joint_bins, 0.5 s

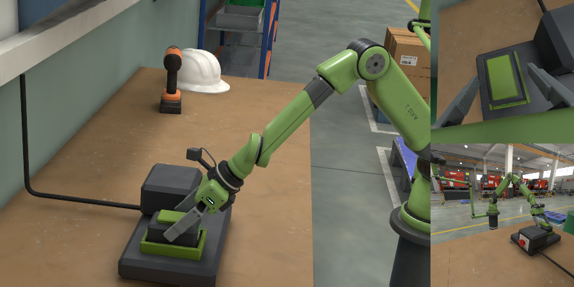R joints -25 39 98 112 -19 96, 547 178 108, 65 -1 -76, -1 -100 0, 100. Camera 365 1301 744, 9 -92 -37, -99 -13 7

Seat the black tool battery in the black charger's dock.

119 84 151 186 110 83 245
